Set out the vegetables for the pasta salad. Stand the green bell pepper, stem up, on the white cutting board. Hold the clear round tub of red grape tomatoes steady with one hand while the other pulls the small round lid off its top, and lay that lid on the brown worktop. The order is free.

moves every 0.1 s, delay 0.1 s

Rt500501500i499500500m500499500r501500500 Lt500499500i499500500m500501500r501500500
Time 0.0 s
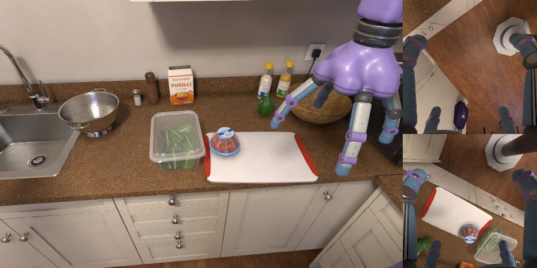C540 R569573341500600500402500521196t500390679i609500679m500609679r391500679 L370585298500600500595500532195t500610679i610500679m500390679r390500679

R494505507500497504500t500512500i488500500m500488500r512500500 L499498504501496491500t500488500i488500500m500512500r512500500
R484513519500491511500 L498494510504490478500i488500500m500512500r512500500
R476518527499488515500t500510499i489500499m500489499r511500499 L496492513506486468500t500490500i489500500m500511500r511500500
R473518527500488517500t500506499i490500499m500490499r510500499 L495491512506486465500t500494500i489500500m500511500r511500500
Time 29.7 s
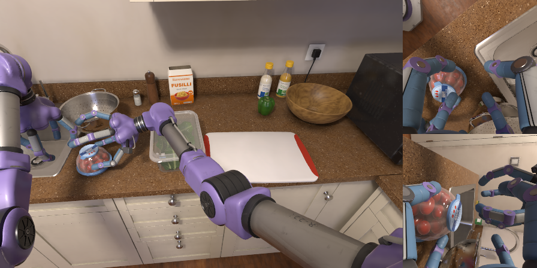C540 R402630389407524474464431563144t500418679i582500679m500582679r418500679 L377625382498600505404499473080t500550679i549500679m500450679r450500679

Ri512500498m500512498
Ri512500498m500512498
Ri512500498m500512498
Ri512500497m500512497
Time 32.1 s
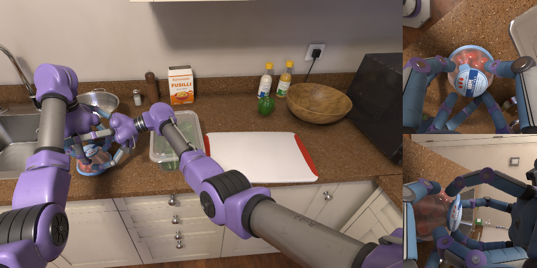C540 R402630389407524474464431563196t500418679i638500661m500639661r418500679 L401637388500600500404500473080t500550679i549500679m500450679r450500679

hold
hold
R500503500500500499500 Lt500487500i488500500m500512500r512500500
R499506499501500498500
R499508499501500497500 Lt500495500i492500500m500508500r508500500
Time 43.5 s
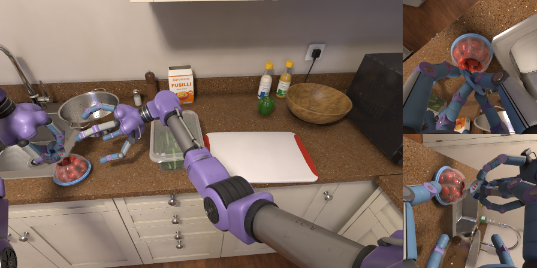C540 R416619393412542478454435561144t500418679i581500679m500581679r419500679 L386623377518596521407524474000t500516679i535499678m500496672r467494677

R547472515504502483500 L539502507499495502500
R551478517504502483500 L543508507498495502500
R552483517503502483500 L544512507498495503500
R554489517503502483500 L541518507496495500500
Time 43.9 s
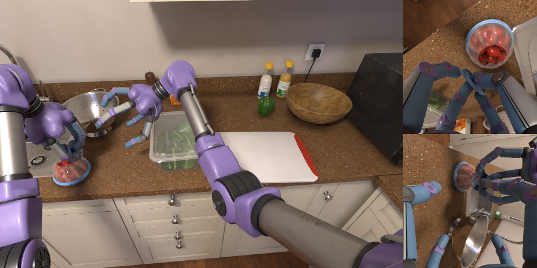C540 R437612400424563484442445560144t500418679i581500679m500581679r419500679 L404626380514597521408520466000t500516679i535499678m500496672r467494677

R554494517503502483500 L536525507495495496500
R554495518503502483500 L529529506495496494500
R554496517503502483500 L525530505495497493500
R551496516503501484500 L518529503495498494500
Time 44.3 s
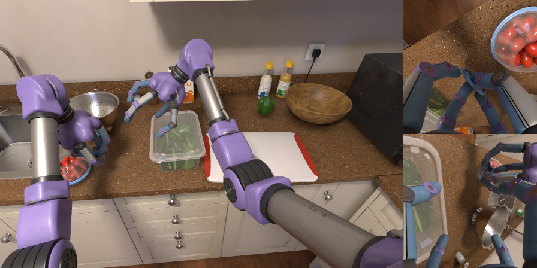C540 R460610407440579490433457560144t500418679i581500679m500581679r419500679 L416638382521597514412525459000t500516679i535499678m500496672r467494677

R545497515502501485500 L511526502495499496500
R536497512502501488500 L506518502495499498500
R527497509501501491500 L503511502494500499500
R515499505501500494500 L501507500
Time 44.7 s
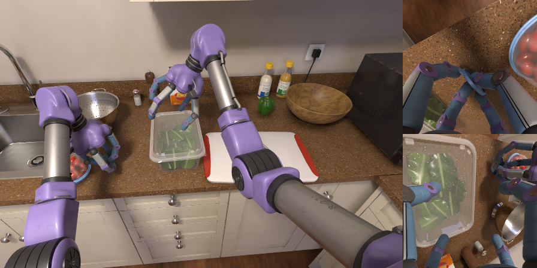C540 R474610411452587493428465560144t500418679i581500679m500581679r419500679 L419645383524597507413524457000t500516679i535499678m500496672r467494677

R505500502 L500505500
R500500500500500499500
hold
hold
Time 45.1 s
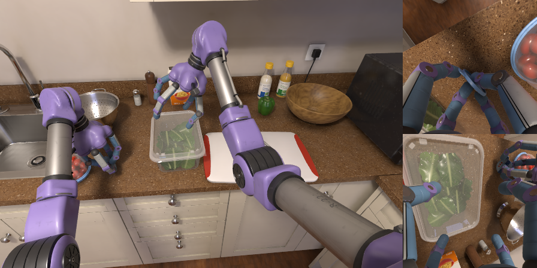C540 R475610412454588493427467560144t500418679i581500679m500581679r419500679 L419646383524597506413524457000t500516679i535499678m500496672r467494677

hold
Lt500503500i503500500m500497501r497500500
Li506500502r496500501
Lt500502499i506500502r496500501
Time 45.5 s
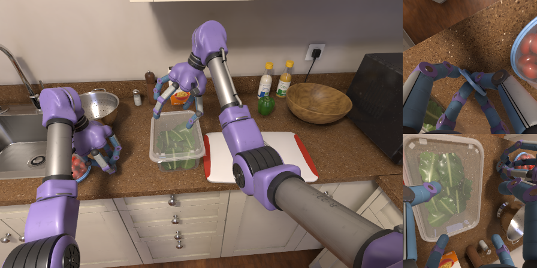C540 R475610412454588493427467560144t500418679i581500679m500581679r419500679 L419646383524597506413524457004t500518679i537499678m500494672r465494677

Lt500502499i506500502m500497500r495500501
Lt500502499i505501501m500497500r495502502
Lt500502499i505501501r494504502
Lt500502499i505501501m500497500r494504502
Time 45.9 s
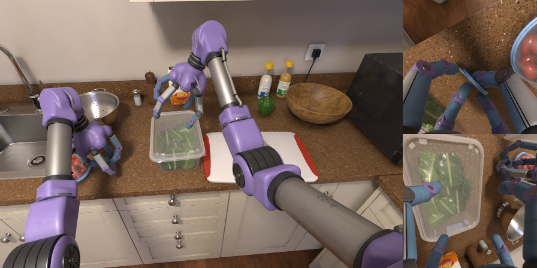C540 R475610412454588493427467560144t500418679i581500679m500581679r419500679 L419646383524597506413524457009t500520678i544499680m500491672r459496679

Lt500502499i505500501r494504502
Lt500503499i505500500m500497500r495502501
Lt500504500i504500500m500496501r495501501
Lt500505501i504500500m500496501r496501500
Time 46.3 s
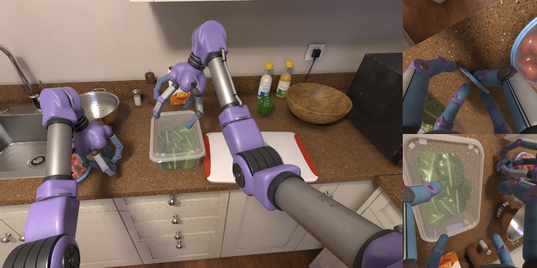C540 R475610412454588493427467560144t500418679i581500679m500581679r419500679 L419646383524597506413524457016t500523677i549500681m500488672r453499681

Lt500506501i505500500m500496502r496501500
Lt500506501i505500500m500495502r496501500
Lt500507501i505500500m500495502r495500500
Lt500507502i505500501r495500501
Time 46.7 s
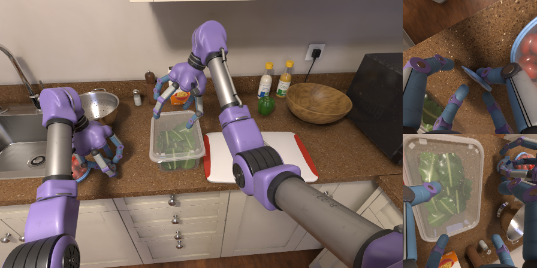C540 R475610412454588493427467560144t500418679i581500679m500581679r419500679 L419646383524597506413524457031t500532678i555500681m500482675r447500681

Lt500508502i505500500m500496501r495500500
Lt500507501i505500500m500496501r495500500
L501501500499500501500t500507501i504500500m500496502r496500500
L501501500499500503500t500507501i505500500m500495502r495500500
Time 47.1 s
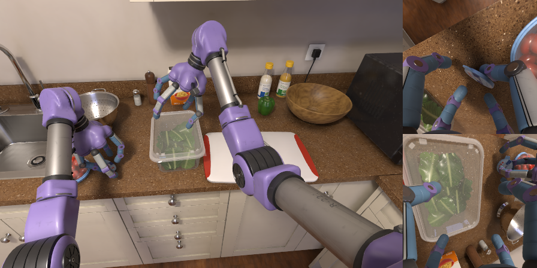C540 R475610412454588493427467560144t500418679i581500679m500581679r419500679 L419647382523597506413523457043t500541680i560500681m500478676r442500682

L501502499499500503500t500507501i505500500m500496501r495500500
L500503498500500503500t500507501m500496501
R500500500 L499503498500500504500t500507501i504500500m500496501r496500500
L498502498499500504500t500507501i504500500m500496501r496500500
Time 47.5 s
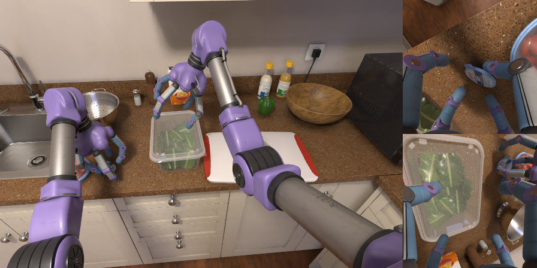C540 R475610412454588493427467560144t500418679i581500679m500581679r419500679 L419648382518598505412519456057t500550681i565500681m500473678r437500682

L499502498499500503500t500506500i504500500m500496501r496500500
L498503497499500503500t500506500i504500500m500496501r496500500
L499504497499500504500t500506500i504500500m500496501r496500500
L499504498499500504500t500506500i504500499m500496501r496500499
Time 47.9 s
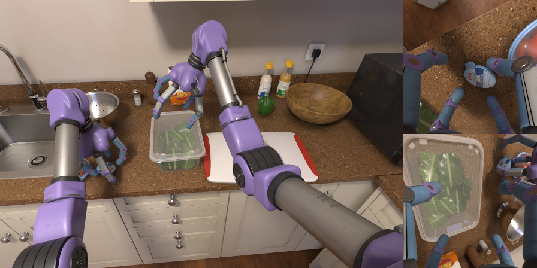C540 R475610412454588493427467560144t500418679i581500679m500581679r419500679 L418649381512599503411513456071t500558682i570500681m500468679r432500681

L499504498500500503500t500506500m500496501r496500499
L499504498500501503500t500506499i503500499m500496500r496500499
L499504498499500504500t500506499i504500499m500496500r495500499
L499504498499500504500t500507500i505500500m500496501r495500500
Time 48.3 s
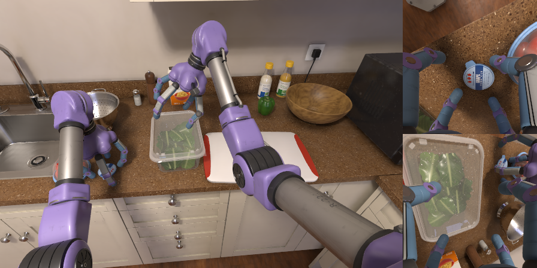C540 R475610412454588493427467560144t500418679i581500679m500581679r419500679 L417651380507600503410508456082t500565681i574500680m500463679r427500680

L498503498499500503500t500509500i505500499m500495501r495500499
L498502498499500502500t500509500i505500499m500495501r495500499
L499502499500500501500t500509500i504500499m500495501r496500499
Lt500509499i504500499m500495500r495500499
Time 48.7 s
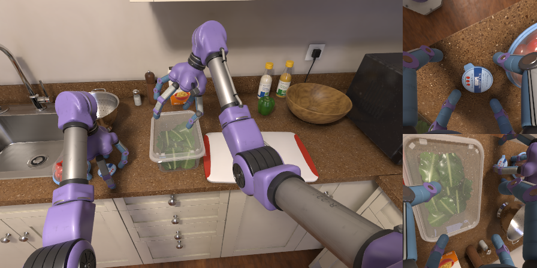C540 R475610412454588493427467560144t500418679i581500679m500581679r419500679 L417651379505600502410505456093t500571681i579500679m500458680r422500679

Lt500509500m500495501r496500500
Lt500509500m500495501r497500500
Lt500509499m500495501
Lt500507499m500496500
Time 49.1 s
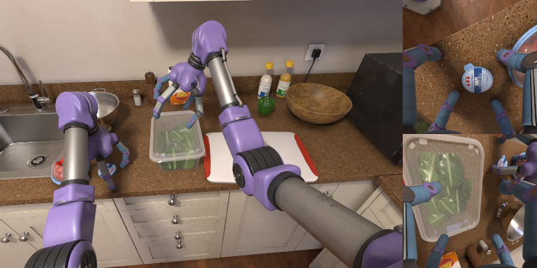C540 R475610412454588493427467560144t500418679i581500679m500581679r419500679 L416651379504600502410505456108t500581680i582500679m500453681r419500679

Lt500505498m500496500
Lt500504498m500496500
Lt500503498m500496500
Lt500501499m500496500
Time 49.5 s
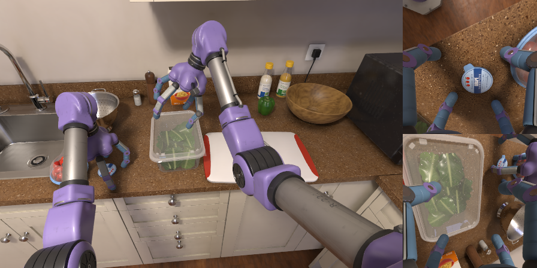C540 R475610412454588493427467560144t500418679i581500679m500581679r419500679 L416651379505600502410505456119t500586678i582500679m500447681r418500679

Lt500499500m500496500
L500498500t500497502m500495500
L501492500501500501500t500496502m500495500
L502484501502500501500m500495500
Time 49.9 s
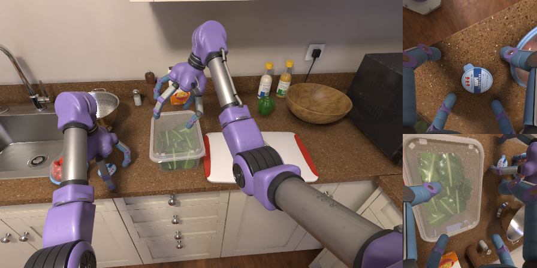C540 R475610412454588493427467560144t500418679i581500679m500581679r419500679 L416650379504600503410505456121t500583679i582500679m500442681r418500679

L501475501504500501500t500499500m500495500
L497468502505500502500m500495500
L491464502506500502500m500495500
L483464502507500503500m500495500
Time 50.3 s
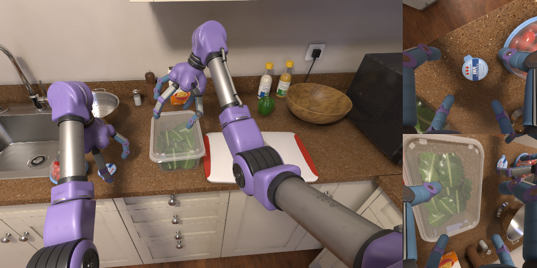C540 R475610412454588493427467560144t500418679i581500679m500581679r419500679 L415638380502599510410506457125t500582679i582500679m500437681r418500679

L471472500505500502500m500496499
L463483499m500496499
L457494498499500501500m500496499
L456500496497500501500m500495500
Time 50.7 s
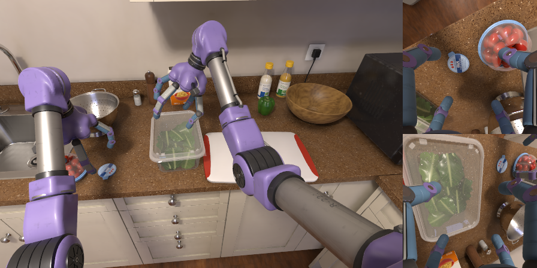C540 R475610412454588493427467560144t500418679i581500679m500581679r419500679 L401629380500599514410506457130t500582679i582500679m500432681r418500679

L459502496497500500500m500494500
L462501497497500500500m500495500
L469501497m500495499
L477501497499500501500m500496499
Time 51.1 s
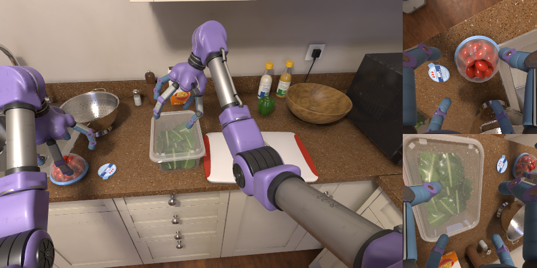C540 R475610412454588493427467560144t500418679i581500679m500581679r419500679 L385630378500600510410504457136t500582679i582500679m500426680r418500679

L487501498m500496499
Lm500495499
L500500500500499500500m500495499
Lm500496499
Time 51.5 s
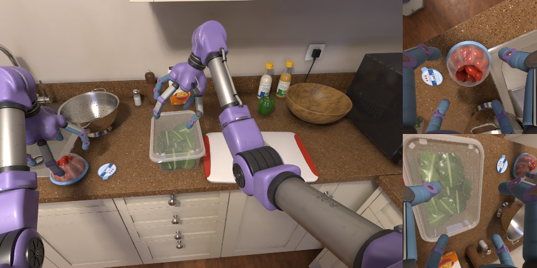C540 R475610412454588493427467560144t500418679i581500679m500581679r419500679 L382630378499600509410503457142t500582679i582500679m500420679r418500679

hold
L500505500499500500500
L500513500497500500500
L501522501495500500500
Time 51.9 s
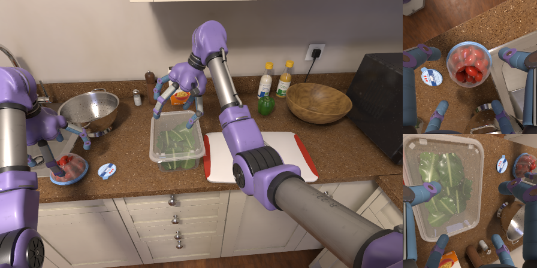C540 R475610412454588493427467560144t500418679i581500679m500581679r419500679 L382633378499600507410502456144t500582679i582500679m500418679r418500679

L501529501494500499500
L501532500495500499500
L500531500497500500500
L501526500
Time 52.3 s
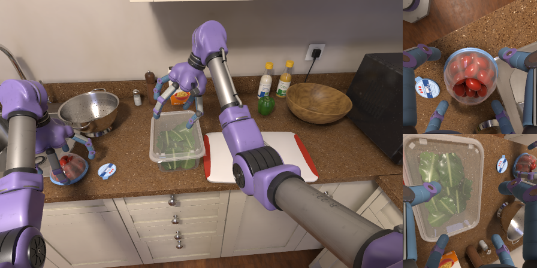C540 R475610412454588493427467560144t500418679i581500679m500581679r419500679 L382645378500600500410500456144t500582679i582500679m500418679r418500679

L501520500
L500513500
L500506500
hold
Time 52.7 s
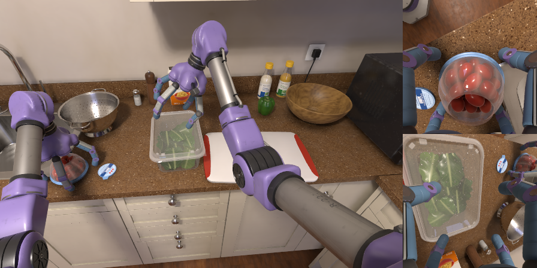C540 R475610412454588493427467560144t500418679i581500679m500581679r419500679 L382651378500600500410500456144t500582679i582500679m500418679r418500679

hold
Lt500483499i488500500m500512500r512500500
Lt500479499
Lt500482500i488500500m500512500r512500500
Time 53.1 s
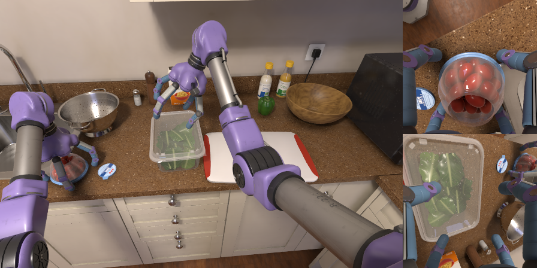C540 R475610412454588493427467560144t500418679i581500679m500581679r419500679 L382651378500600500410500456122t500568679i574500679m500427679r427500679

Lt500485499i490500500m500510500r511500499
Lt500484499i490500500m501511500r512500499
Lt500481497i490501500
Lt500480495m500512499
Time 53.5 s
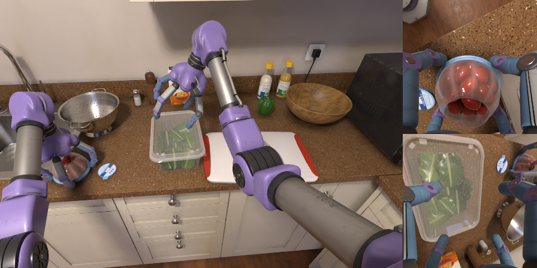C540 R475610412454588493427467560144t500418679i581500679m500581679r419500679 L382651378500600500410500456115t500560680i568499679m501426679r431499679

Lt500479495
Lt500480495i492501499m499515499r509502499
Lt500481495i493501499m499514499r507502499
hold
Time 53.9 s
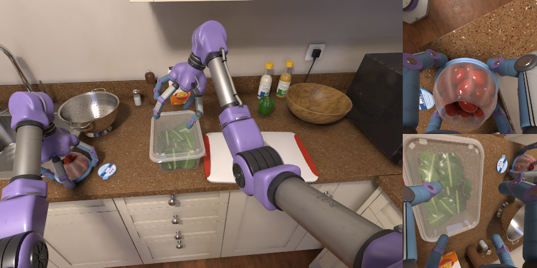C540 R475610412454588493427467560144t500418679i581500679m500581679r419500679 L382651378500600500410500456113t500554679i567499679m500422679r432499679

hold
hold
hold
L500499500
L500497500
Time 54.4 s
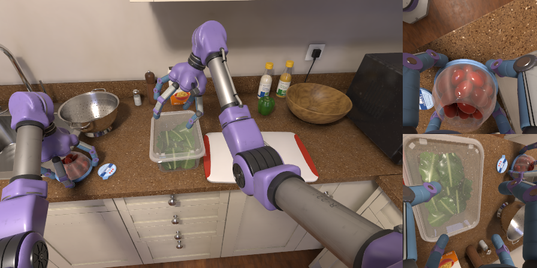C540 R475610412454588493427467560144t500418679i581500679m500581679r419500679 L382651378500600500410500456113t500552678i566499679m500420678r433500679

L503492500
L508487501
L516487503500501500500
L523490506500502500500
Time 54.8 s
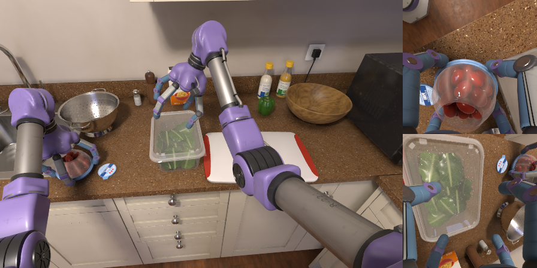C540 R475610412454588493427467560144t500418679i581500679m500581679r419500679 L387647378500600500410500457113t500552678i566500679m499419678r433500679

L531494510500502500500
L536497513500502500500
L538499517500503500500
L538500520500504500500
